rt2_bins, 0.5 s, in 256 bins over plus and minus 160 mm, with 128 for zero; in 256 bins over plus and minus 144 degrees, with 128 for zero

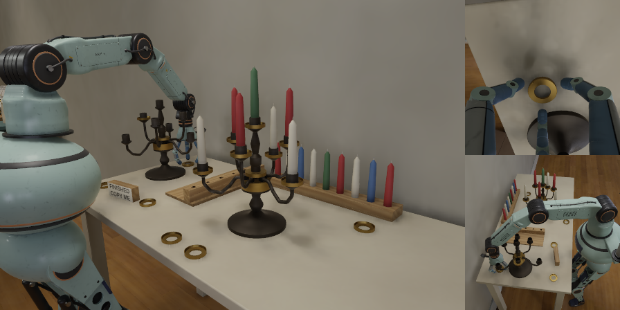R 635 43 746, 0 0 -100, -76 -65 0, 67, tips 0 -42 147, 36 21 146, -36 21 147. Base. Camera -542 -919 1172, 82 51 -26, 52 -85 -3

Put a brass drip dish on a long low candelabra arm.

0 128 128 120 128 128 128 134 128 128 128 128 128 128 128 128 128 128 128 128
